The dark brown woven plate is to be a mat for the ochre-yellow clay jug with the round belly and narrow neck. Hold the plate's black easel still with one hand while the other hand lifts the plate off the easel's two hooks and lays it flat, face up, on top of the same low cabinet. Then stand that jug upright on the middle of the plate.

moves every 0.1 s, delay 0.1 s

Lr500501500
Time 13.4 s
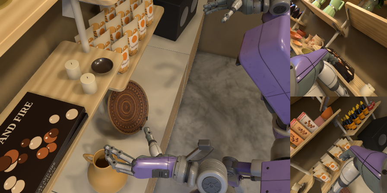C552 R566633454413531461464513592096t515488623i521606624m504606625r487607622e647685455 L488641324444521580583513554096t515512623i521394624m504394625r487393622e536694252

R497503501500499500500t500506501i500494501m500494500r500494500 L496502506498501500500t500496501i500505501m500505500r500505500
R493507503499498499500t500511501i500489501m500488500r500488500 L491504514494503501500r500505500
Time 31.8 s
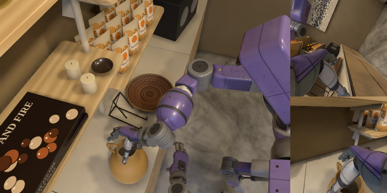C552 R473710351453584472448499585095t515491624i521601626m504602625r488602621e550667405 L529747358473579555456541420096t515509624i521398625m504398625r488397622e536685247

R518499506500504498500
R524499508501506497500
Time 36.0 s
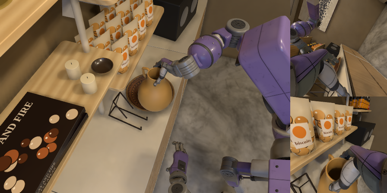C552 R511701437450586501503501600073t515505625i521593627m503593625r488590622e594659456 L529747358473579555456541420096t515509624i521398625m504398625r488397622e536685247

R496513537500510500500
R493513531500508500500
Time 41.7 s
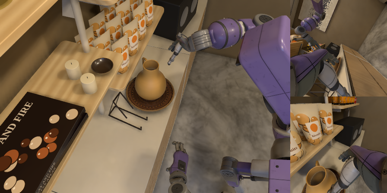C552 R529695462448585498515511598096t515491624i521602625m504602625r487602622e621658463 L529747358473579556456541420096t515509624i521398625m504398625r488397622e536685247

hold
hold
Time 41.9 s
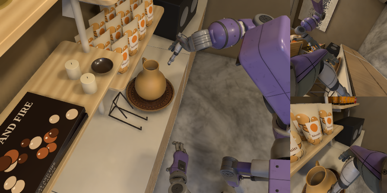C552 R529695462448585498515511598096t515491624i521602625m504602625r487602622e621658463 L529747358473579555456541420096t515509624i521398625m504398625r488397622e536685247

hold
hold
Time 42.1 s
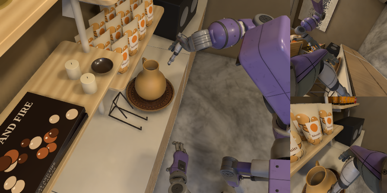C552 R529695462448585498515511598096t515491624i521602625m504602625r487602622e621658463 L529747358473579555456541420096t515509624i521398625m504398625r488397622e536685247

hold
hold
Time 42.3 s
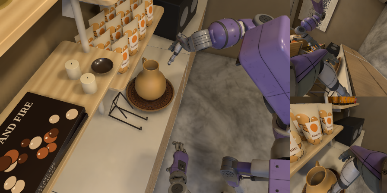C552 R529695462448585498515511598096t515491624i521602625m504602625r487602622e621658463 L529747358473579555456541420096t515509624i521398625m504398625r488397622e536685247

done
